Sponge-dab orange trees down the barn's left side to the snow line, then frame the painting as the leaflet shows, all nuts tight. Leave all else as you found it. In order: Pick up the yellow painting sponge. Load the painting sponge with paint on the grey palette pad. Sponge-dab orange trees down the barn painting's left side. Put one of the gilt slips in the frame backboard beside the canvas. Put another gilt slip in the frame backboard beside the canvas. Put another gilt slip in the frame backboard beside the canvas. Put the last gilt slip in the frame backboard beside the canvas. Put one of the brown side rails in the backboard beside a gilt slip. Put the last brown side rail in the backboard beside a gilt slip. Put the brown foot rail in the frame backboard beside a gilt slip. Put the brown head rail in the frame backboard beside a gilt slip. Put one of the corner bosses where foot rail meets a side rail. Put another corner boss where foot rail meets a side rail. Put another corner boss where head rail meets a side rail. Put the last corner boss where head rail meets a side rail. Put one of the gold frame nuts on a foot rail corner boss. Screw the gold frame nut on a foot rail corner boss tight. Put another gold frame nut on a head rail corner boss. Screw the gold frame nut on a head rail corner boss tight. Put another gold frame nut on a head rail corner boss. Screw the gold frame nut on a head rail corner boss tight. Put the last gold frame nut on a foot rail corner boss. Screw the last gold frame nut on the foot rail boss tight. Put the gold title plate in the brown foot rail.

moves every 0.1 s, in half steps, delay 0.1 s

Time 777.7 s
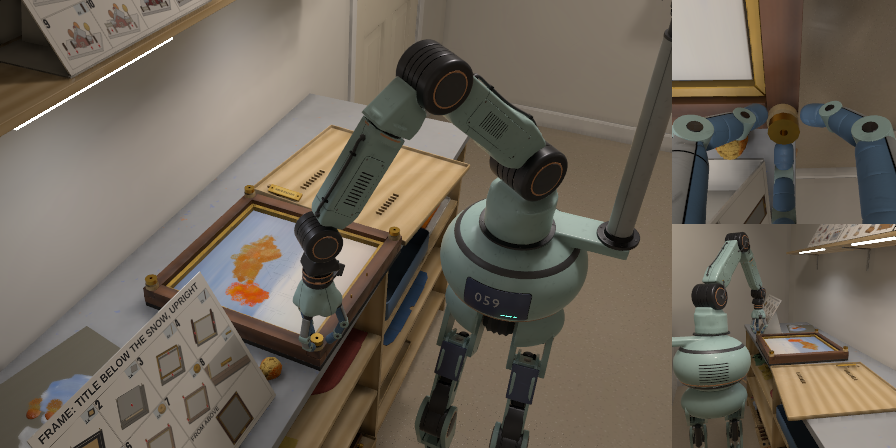C536 R491760509499600499563500422032t500476647i521512646m479512646e540628531

R500500500501386502500
R500500500501384502500
R500500500501408502500
R500500500501456502500
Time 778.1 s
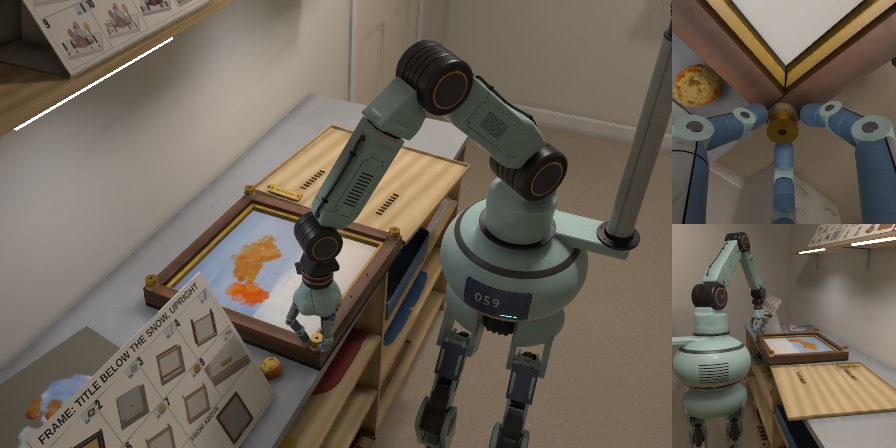C536 R491760509499600499600501504032t500476647i521512646m479512646e540628531

R500500500500490500500
hold
R500500500500500500500
Rt500505500i496498500m503498500
hold
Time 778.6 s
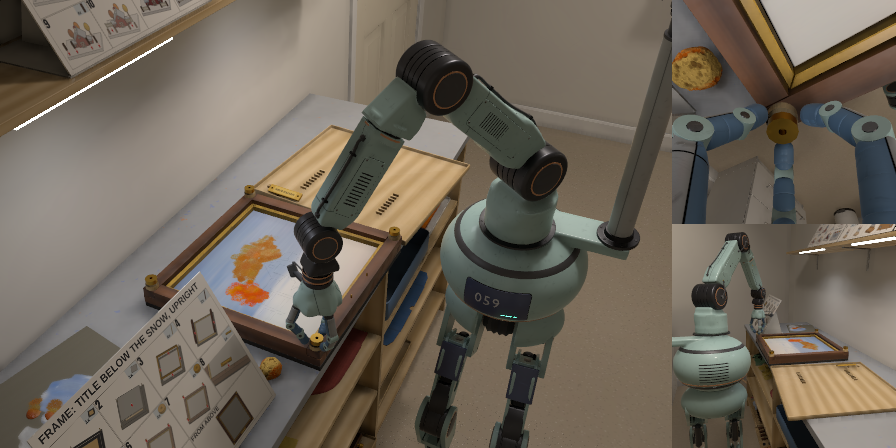C536 R491760509499600499600501508032t500476647i521512646m479512646e540628531

Rt500505500m503498500
Rt500499500i497498501m504498501
Rt500506497i494496497m506497497
Rt500515492i483490490m517491490
